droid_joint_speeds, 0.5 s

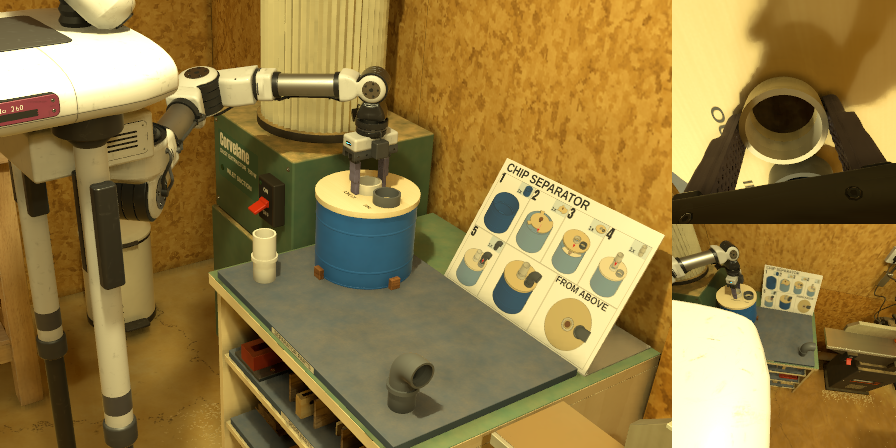R joints -45 100 84 93 79 95 47, 776 -24 216, 0 0 -100, 99 -11 0, 59. Torso joints 632. Base. Camera -351 -1278 963, 57 69 -45, 78 -62 4

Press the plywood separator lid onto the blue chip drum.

[0.00, -0.05, 0.05, 0.01, 0.05, -0.05, 0.00, 0.56, -0.002, 0.000, 0.000, 0.000]
